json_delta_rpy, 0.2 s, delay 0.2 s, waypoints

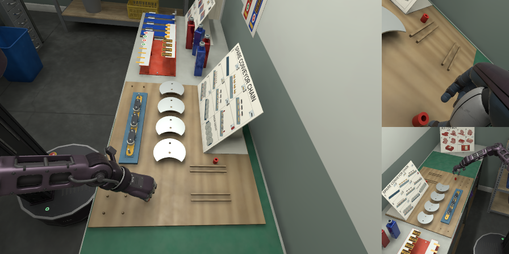R 491 -481 908, 0 0 -100, 96 -28 0, 17, tips 13 18 104, 13 60 105, 5 36 63, -9 34 55, -18 33 50. Base. Camera 500 -714 1527, 27 56 -78, 95 -31 11

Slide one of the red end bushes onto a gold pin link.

{"arm": {"position": {"x": 0.3, "y": -3.3, "z": -0.2}, "rotation": {"roll": -0.1, "pitch": -0.1, "yaw": 0.0}, "thumb": {"thumb_x": 0.2, "thumb_y": -0.4, "thumb_z": 0.0}, "index": {"index_x": -0.1, "index_y": 0.0, "index_z": 0.0}, "middle": {"middle_x": 0.1, "middle_y": 0.4, "middle_z": -0.4}, "ring": {"ring_x": 0.3, "ring_y": 0.1, "ring_z": -0.7}, "little": {"little_x": 0.4, "little_y": 0.0, "little_z": 0.0}}, "base": {"forward": 0.1, "left": -0.1, "turn_left": 0.0}}
